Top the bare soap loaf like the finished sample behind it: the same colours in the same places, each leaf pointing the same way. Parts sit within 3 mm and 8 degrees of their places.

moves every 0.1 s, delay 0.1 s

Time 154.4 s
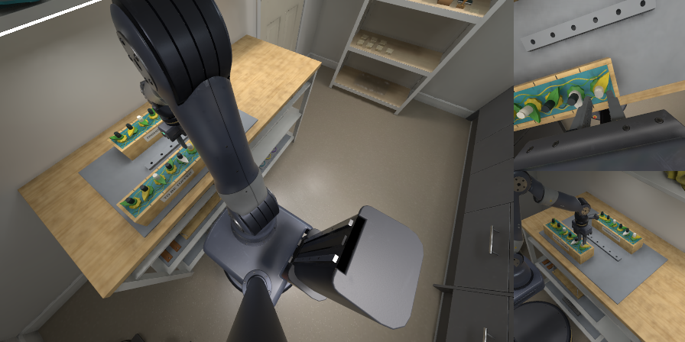C562 R429636351500600500557500582029e474528302

R519463480500500500540
R521466477500500500540
R522469476499500499540
R520475478499500499540
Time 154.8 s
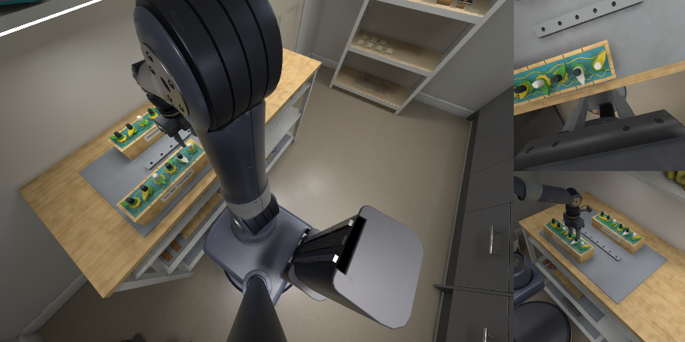C562 R438619341500600500557500582056e489524285

R516484483500500500540
R511492489500500500540
R505498495499500500536
hold
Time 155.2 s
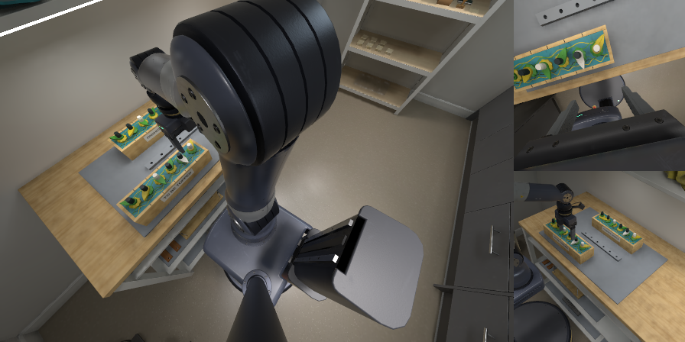C562 R443615336500600500557500582087e495524279

R500500501
hold
hold
hold
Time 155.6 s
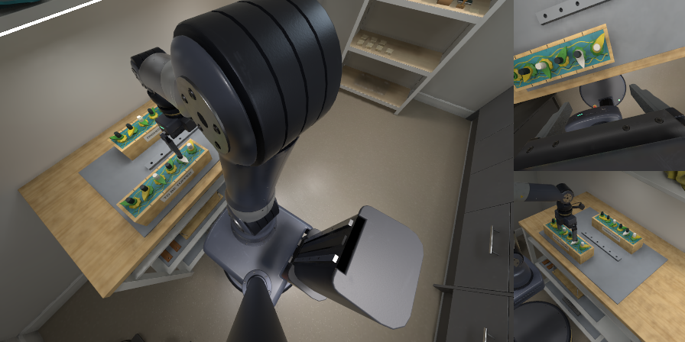C562 R443615336500600499557500582110e495524278

hold
hold
hold
hold
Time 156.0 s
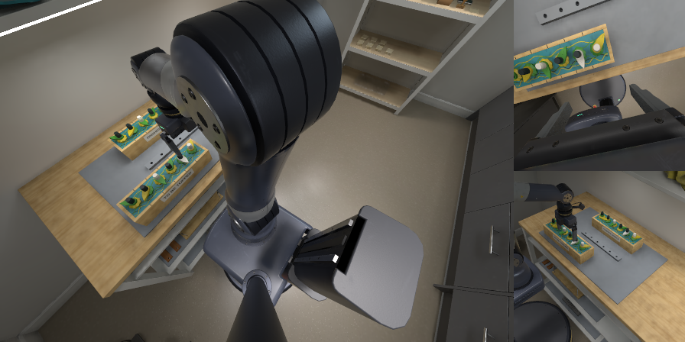C562 R443615336500600499557500582110e495524278

hold
hold
hold
hold
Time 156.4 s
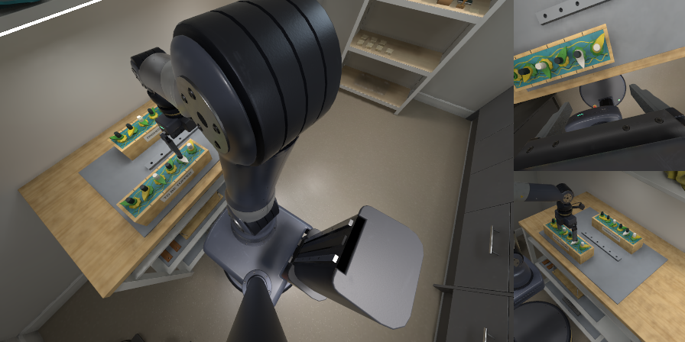C562 R443615336500600499557500582110e495524278

hold
hold
hold
hold
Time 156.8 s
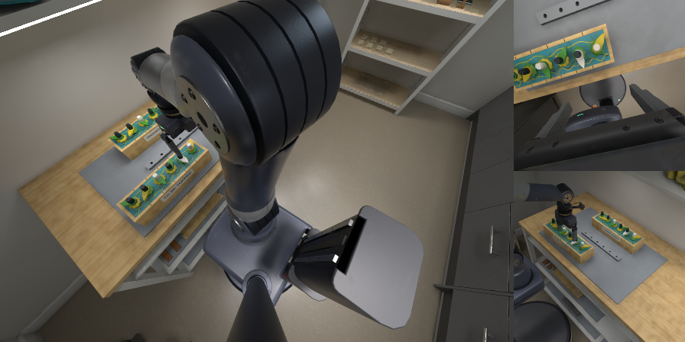C562 R443615336500600499557500582110e495524278

done
